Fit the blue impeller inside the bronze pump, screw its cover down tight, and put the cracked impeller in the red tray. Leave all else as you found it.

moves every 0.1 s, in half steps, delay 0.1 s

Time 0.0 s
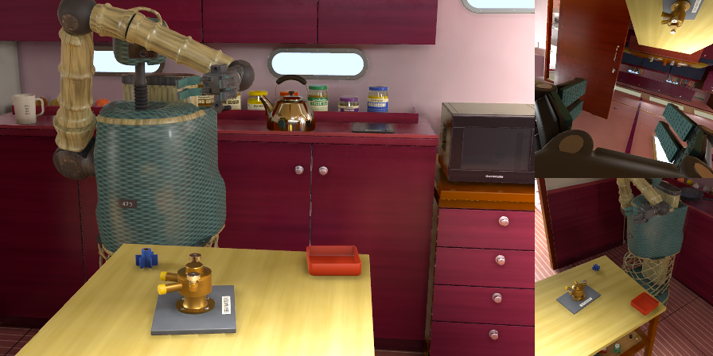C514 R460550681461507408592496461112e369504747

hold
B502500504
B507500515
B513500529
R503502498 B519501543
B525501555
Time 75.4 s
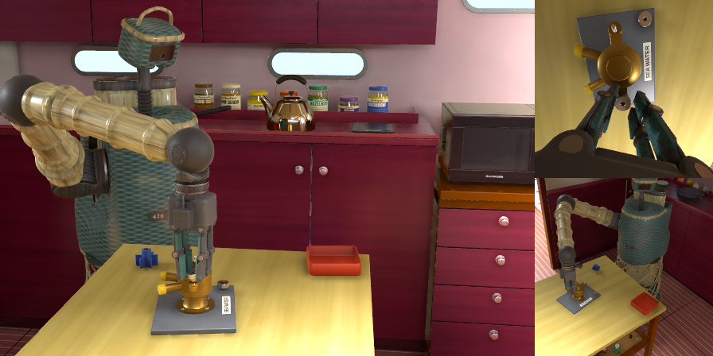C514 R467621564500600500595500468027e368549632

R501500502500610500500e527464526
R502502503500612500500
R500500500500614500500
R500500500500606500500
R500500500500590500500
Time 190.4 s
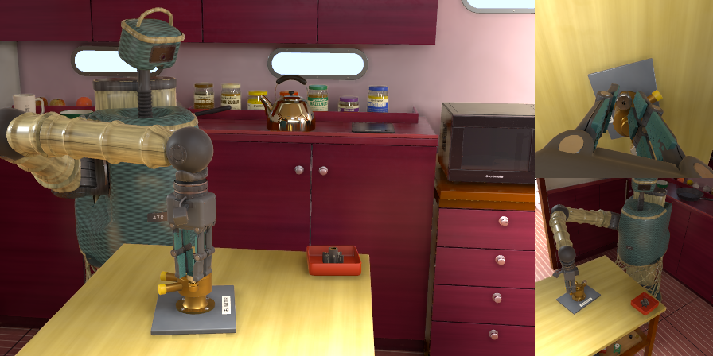C514 R467621564500600500406501535027e360567623

R500506500500394500500
R501504502500394500500
R501504502500400500500
R501502502500414500500
R500500500498452501488
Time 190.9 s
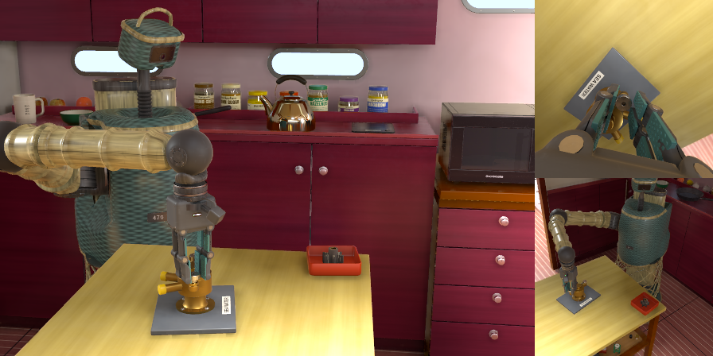C514 R466621564500600500413500450027e360574620

R498500501498510501500
R499498503500560500500
R500498500502592499500
R500498500500604500500
R500498500500608500493
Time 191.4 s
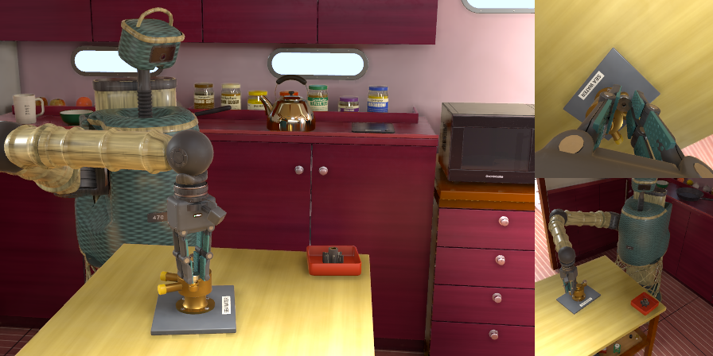C514 R466622564500600500409500458021e359573620

R500498500500608500504e505470511
R500498500500606500500
R500498500500604500500
R500498500500606500500
R500498500500606500500
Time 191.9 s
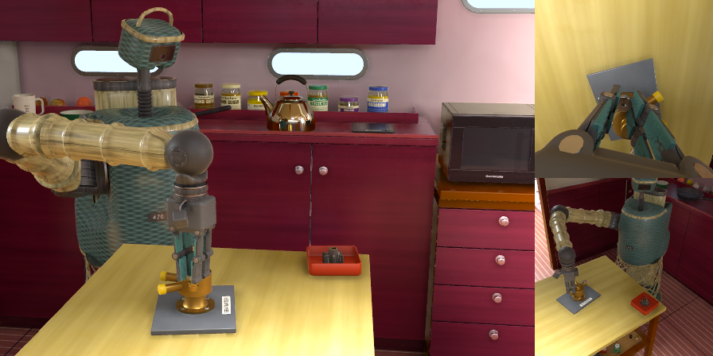C514 R466622564500600500415500553021e361566623

R500498500500606500500
R500498500500606500500
R500498500500606500500
R500498500500606500500
R500498500500606500500
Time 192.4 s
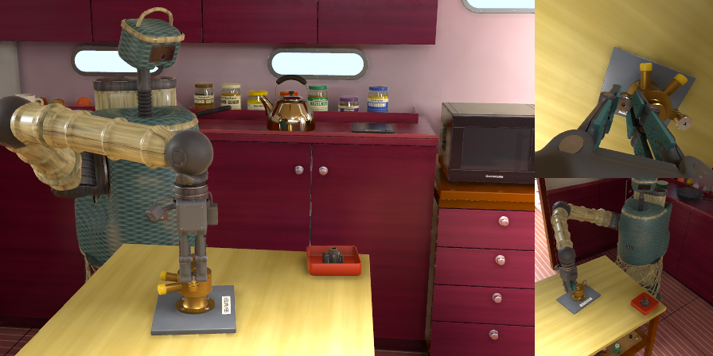C514 R466622564500600500497500600021e362560626

R500498500500610500500e515466519
R500498500500612500500
R500498500500610500500
R500498500500610500500
R500498500500610500500
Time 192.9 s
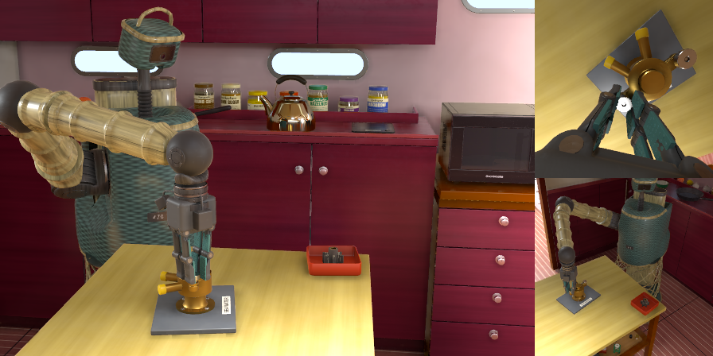C514 R466622564500600500577500563021e366552631

R500498500500612500500e524466525
R500498500500612500500
R500498500500610500500
R500498500500598500500
R500498500500582500500
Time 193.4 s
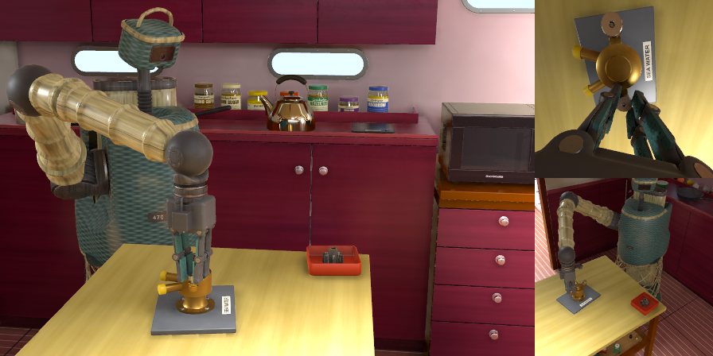C514 R466622564500600500590500457021e372543637

R500498500500550500500
R500496500500518500500
hold
hold
R500498500500472500510
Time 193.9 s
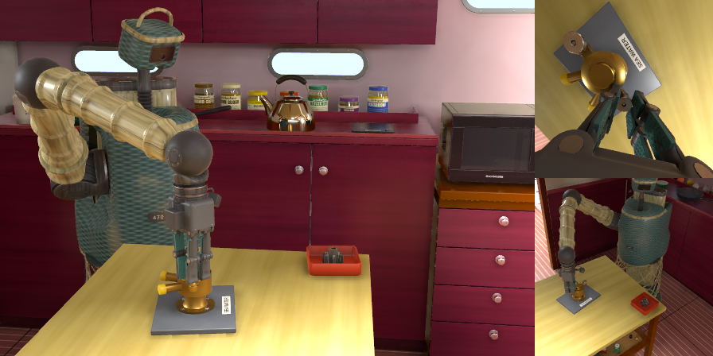C514 R466622564501600500566500425021e374540639

R500496500500440500506e491512489
R500496500500414500500
R502496503498396501500
R500496500498390501500
R498496501501388502500
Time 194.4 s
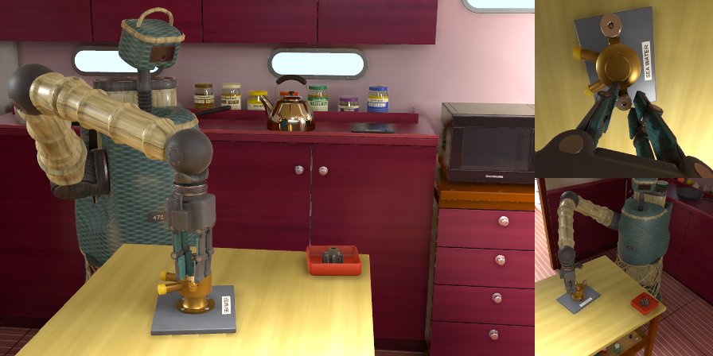C514 R466622564500600500593500465027e371544636

R501498502500388500500
R500500500500388500500
R500500500500390500500
R501500502500392500500
R501502502500394500500
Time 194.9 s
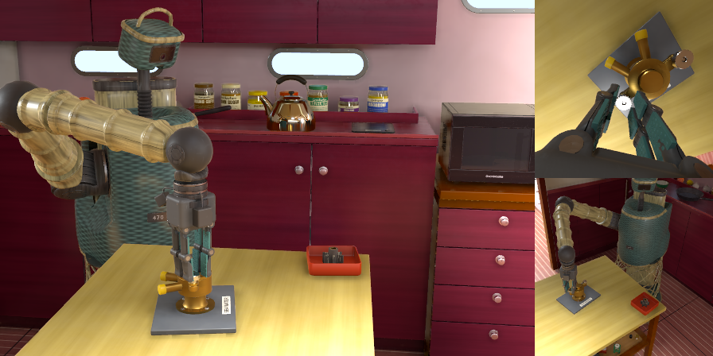C514 R466621564500600500571500570027e365553630

R499504503500394500500e490524485
R500506500500394500500
R500506500500394500500
R500504500500404500500
R500500500500420500488
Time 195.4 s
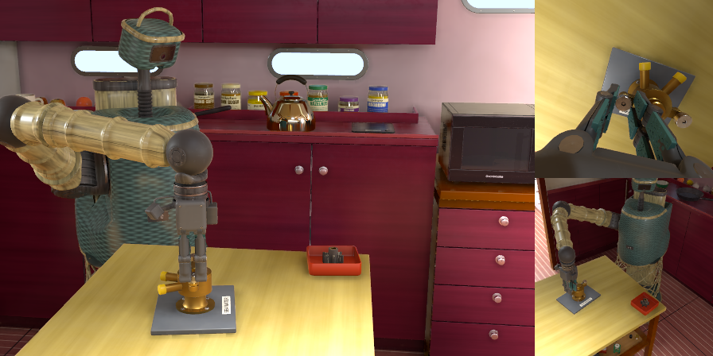C514 R466622564501600500480500598027e362561625

R501500502500468500500
R501500502500528500500
R501500502500572500500
R501500502501596502500
R501500502501604502492
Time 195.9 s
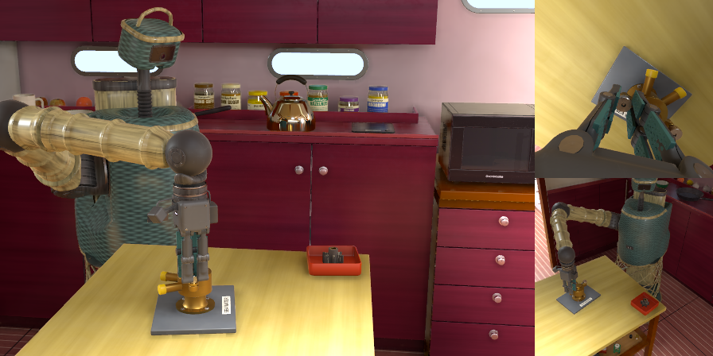C514 R466622564501600500473500596021e361562625

R501500502500606500500
R501500502500606500500e512468518
R500500500500608500500
R502500499500608500500
R500500500500612500500
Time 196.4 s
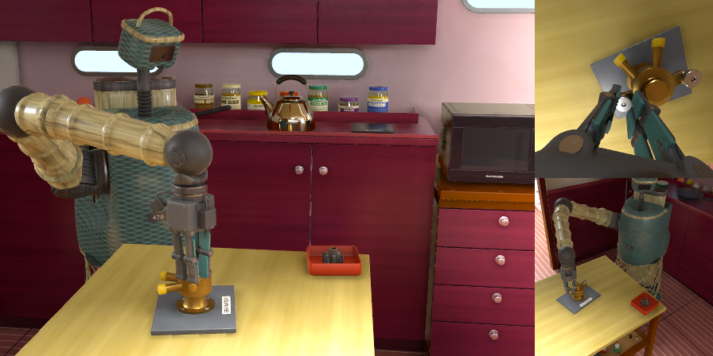C514 R466622565501600500565500576021e365554629

R500500500500468500500
hold
hold
hold
R500500500500496500504
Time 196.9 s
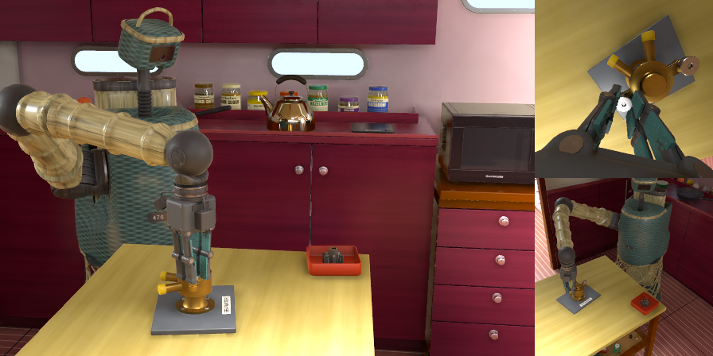C514 R466622564500600500571500571021e365554629

R500500500500508500492
R500500500500534500500
R500500500500556500500
R500498500500562500500
R500498500500552500500
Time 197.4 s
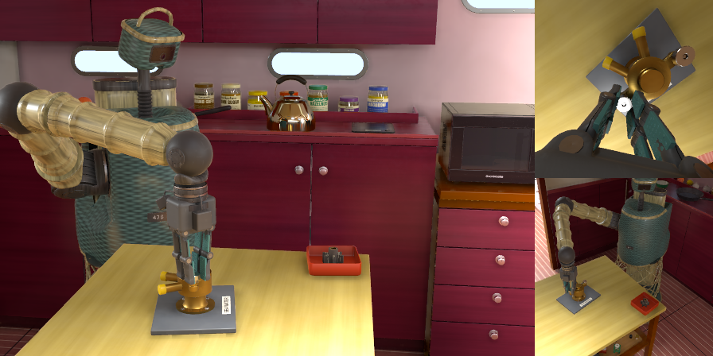C514 R466622564500600500583499555021e366553630

R500498500500528500500
hold
hold
R500498500500504500513
hold
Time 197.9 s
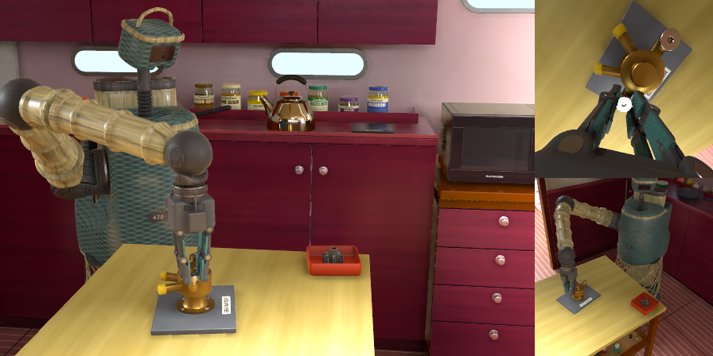C514 R466622564501600500594499535021e366551631

hold
R501500502
R501496502
R501488502
R499474503500500500536e504486509
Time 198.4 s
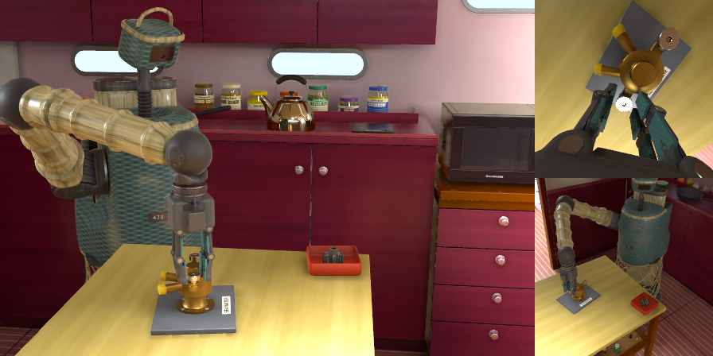C514 R466622564501600500594499534034e366551631

R499460503
R497444507496500498540
R489428517489500495538
R478420532481500489500
R470422549471500481500
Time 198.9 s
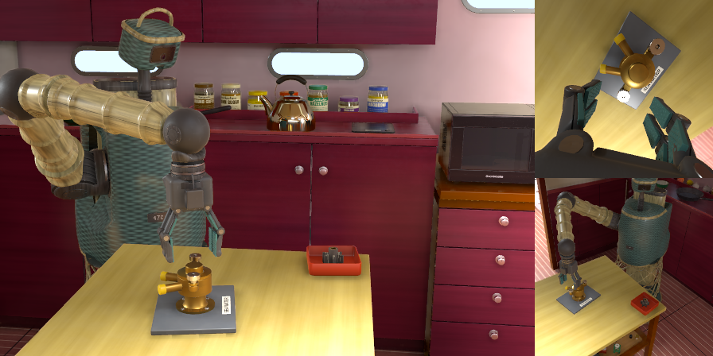C514 R465610566502600497594499534087e364544635

R464432555463500477500
R464444555464500478500
R472454548471500481500
R482468534481500486500
R491484518490500492500
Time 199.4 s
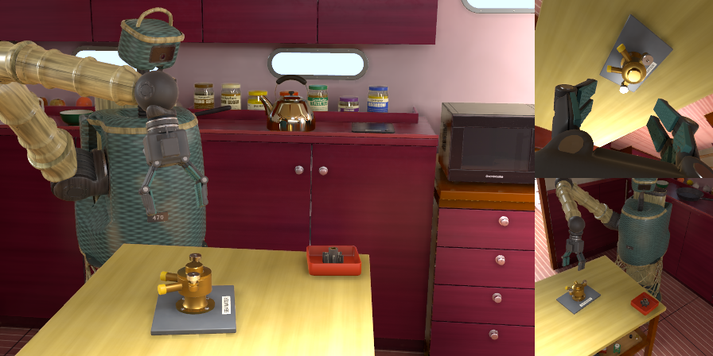C514 R457593579520592467593492535090e337529651

R497496507
hold
R500498500
hold
hold
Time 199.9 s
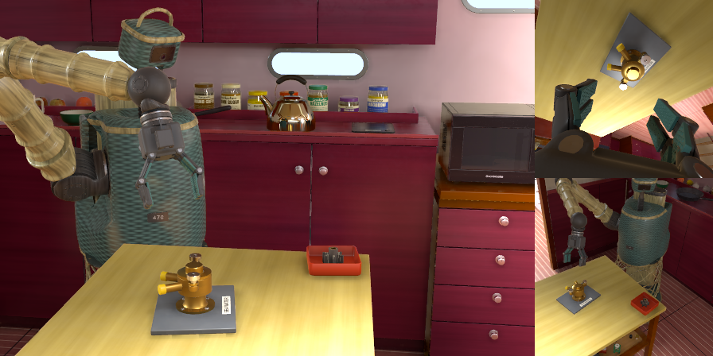C514 R455591582523590463593490536090e333527653

hold
hold
hold
hold
hold
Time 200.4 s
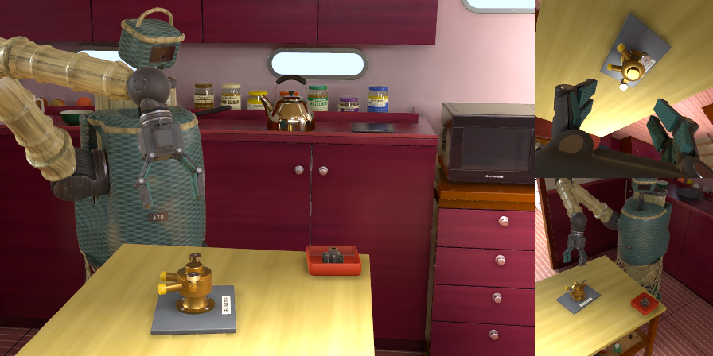C514 R455591582523590463593490536090e333527653

hold
hold
hold
hold
hold
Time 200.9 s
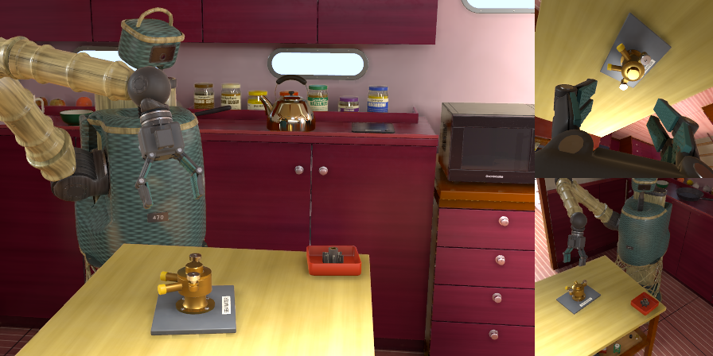C514 R455591582523590463593491536090e333527653

done
